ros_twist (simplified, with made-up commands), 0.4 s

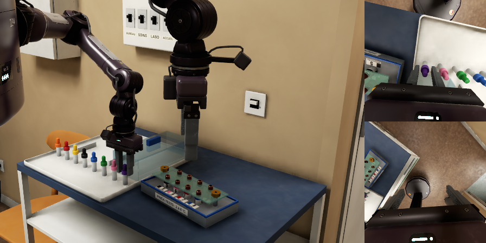R 504 -199 356, 0 0 -100, 0 -100 0, 110. L 345 325 56, 0 0 -100, -80 59 0, 31. Base. Camera 452 -897 620, 6 95 -31, 100 -5 2

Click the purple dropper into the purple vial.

right_twist: {linear: {x: 0.000, y: 0.000, z: 0.000}, angular: {x: 0.00, y: 0.00, z: 0.00}}
right_gripper: {position: 0.110}
left_twist: {linear: {x: 0.002, y: -0.001, z: 0.000}, angular: {x: 0.00, y: 0.00, z: 0.00}}
left_gripper: {position: 0.000}
cmd_vel: {linear: {x: 0.000, y: 0.000}, angular: {z: 0.000}}
